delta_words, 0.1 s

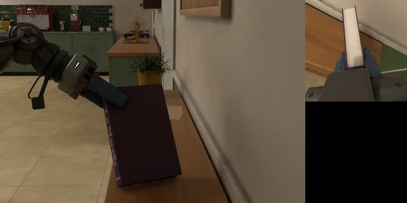R -75 183 795, 83 56 3, 37 -50 -78, 34. Camera 338, 0 22 98, 100 0 0

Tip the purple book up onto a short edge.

R right 10 up 9 near 22 tipaway 7 tipleft 3 close 34
